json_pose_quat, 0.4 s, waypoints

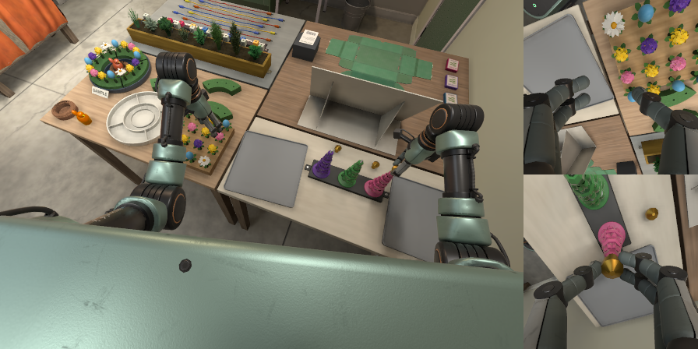R 484 -392 188, -1 0 -100, 80 -59 0, 18, tips 0 -18 145, 12 17 146, -12 18 146. L 557 230 229, 9 -7 -99, 59 81 -1, 50, tips 0 34 146, 12 -33 147, -12 -33 147. Base. Camera 116 6 815, 43 5 -90, 10 -99 0
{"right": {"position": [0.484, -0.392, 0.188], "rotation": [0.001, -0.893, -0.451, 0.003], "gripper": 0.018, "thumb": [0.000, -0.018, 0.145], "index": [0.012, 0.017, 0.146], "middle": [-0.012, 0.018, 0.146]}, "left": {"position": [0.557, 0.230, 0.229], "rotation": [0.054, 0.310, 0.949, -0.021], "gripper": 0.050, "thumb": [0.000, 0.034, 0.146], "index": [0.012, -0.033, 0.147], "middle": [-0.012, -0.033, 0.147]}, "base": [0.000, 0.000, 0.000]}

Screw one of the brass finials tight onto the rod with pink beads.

{"right": {"position": [0.485, -0.393, 0.189], "rotation": [0.003, -1.000, -0.005, 0.003], "gripper": 0.003, "thumb": [0.000, -0.001, 0.138], "index": [0.012, 0.005, 0.142], "middle": [-0.012, 0.005, 0.141]}, "left": {"position": [0.556, 0.230, 0.229], "rotation": [0.056, 0.310, 0.949, -0.015], "gripper": 0.049, "index": [0.012, -0.032, 0.147], "middle": [-0.012, -0.032, 0.146]}, "base": [0.000, 0.000, -0.001]}
